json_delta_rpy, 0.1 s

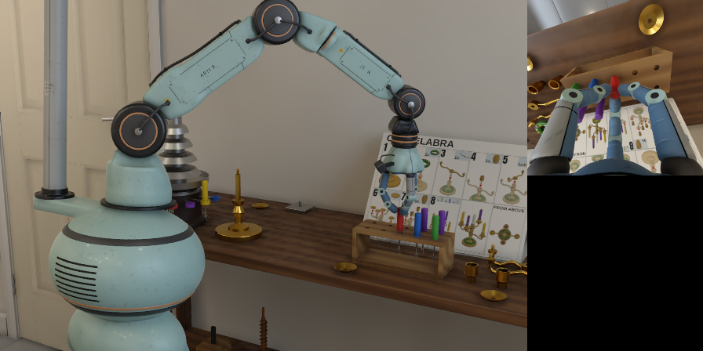R 347 -472 149, 0 1 -100, 69 72 1, 10, tips 0 -14 145, 11 7 145, -11 6 145. Base. Camera -1218 -1047 626, 83 50 -24, 52 -85 0

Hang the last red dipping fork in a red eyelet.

{"arm": {"position": {"x": -0.5, "y": 0.9, "z": 17.3}, "grip": 0.00, "index": {"index_x": -1.7, "index_y": -0.5, "index_z": -1.4}}}
